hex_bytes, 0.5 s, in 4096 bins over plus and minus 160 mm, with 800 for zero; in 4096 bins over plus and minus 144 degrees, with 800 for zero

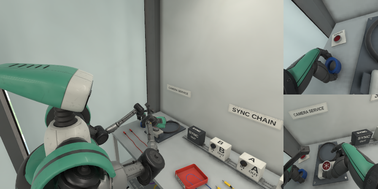R 88 591 970, -15 68 72, 98 0 20, 52, tips 15 1 125, 15 92 125, 6 43 74, -10 40 66, -21 39 60. L -16 694 1128, 0 100 0, -11 0 -99, 51, tips 15 -14 125, 24 -81 126, 6 -79 125, -10 -43 56, -22 -41 51. Base. Camera 714, -2 36 93, 100 4 0

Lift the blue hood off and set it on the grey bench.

78E7F69AC8008008008CD7FF8448008007938008008008008008008008008008008037FC7FC8008008007367F28EC81A81077E80B80678C81A800800800800800800800800800
